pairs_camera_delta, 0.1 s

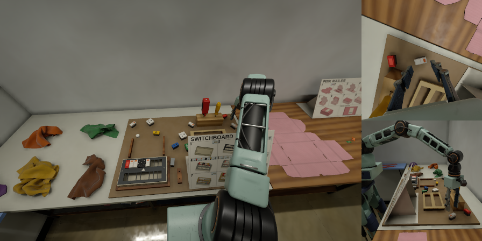R 389 -3 941, 0 69 72, 65 55 -52, 58. Base. Camera 780, 0 -69 -73

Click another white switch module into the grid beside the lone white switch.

position x=+0 y=+1 z=+2 rotation rx=+0.0 ry=+0.2 rz=+0.2 | base forward=+0 left=+0 turn_left=+0.0
